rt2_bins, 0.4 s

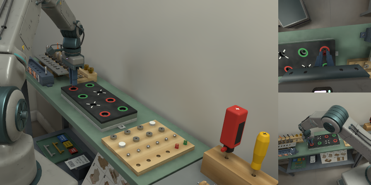R 552 370 76, 0 0 -100, 23 97 0, 11. Base. Camera -146 -526 552, 72 56 -42, 64 -77 6

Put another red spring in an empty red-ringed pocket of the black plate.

0 128 128 118 128 128 128 241 128 128 128
